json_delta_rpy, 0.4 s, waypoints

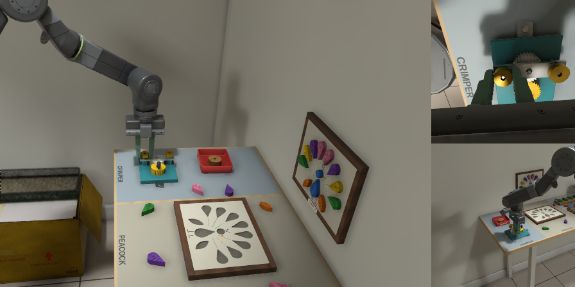R 559 342 54, 0 0 -100, 96 28 0, 26. Camera 771 -696 680, 0 88 -48, 99 5 10

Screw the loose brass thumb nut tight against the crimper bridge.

{"arm": {"position": {"x": 0.2, "y": -0.3, "z": 0.0}, "rotation": {"roll": 0.0, "pitch": 0.0, "yaw": -1.7}, "grip": 0.36}}
